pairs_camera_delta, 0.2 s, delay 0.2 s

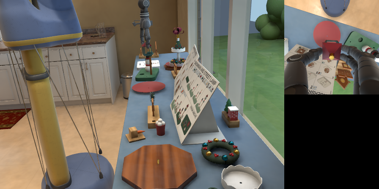R 29 -343 1684, 7 94 34, -20 -32 93, 53, tips 0 -38 176, 15 37 178, -15 37 178. Base. Camera 570, -8 -93 -35

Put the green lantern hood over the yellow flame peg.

position x=+7 y=-67 z=+75 rotation rx=+1.1 ry=+11.0 rz=+3.8 grip=-15 thumb thumb_x=+0 thumb_y=+10 thumb_z=-2 index index_x=+0 index_y=-8 index_z=-1 middle middle_x=+0 middle_y=-8 middle_z=-2 | base forward=+0 left=+0 turn_left=+0.0
